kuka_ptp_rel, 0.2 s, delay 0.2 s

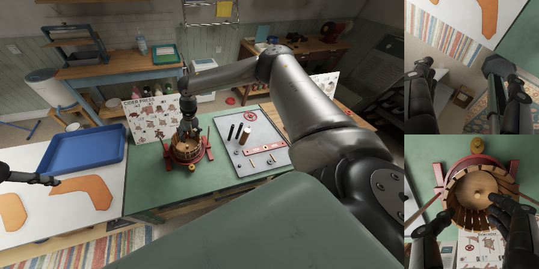R joints 97 28 -115 90 -66 6 69, 572 -142 999, 0 3 -100, 11 99 3, 58, tips 0 -38 145, 23 37 147, 0 38 147, -23 37 146. L joints -19 135 25 129 -74 28 -108, 406 388 1217, -6 20 -98, 24 -95 -21, 126, tips 0 76 145, 23 -74 147, 0 -74 147, -23 -74 147. Torso joints 876. Base. Head -24 52. Camera 139 -13 1596, 55 -26 -79, -41 -91 1

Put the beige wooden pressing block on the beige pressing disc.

R: PTP_REL {A1 0.86, A2 7.82, A3 -1.11, A4 7.35, A5 -0.19, A6 -2.85, A7 -2.25}
R: GRIP(59.5)
L: PTP_REL {A1 -0.01, A2 -0.05, A3 -0.08, A4 -0.07, A5 0.00, A6 -0.05, A7 -0.12}
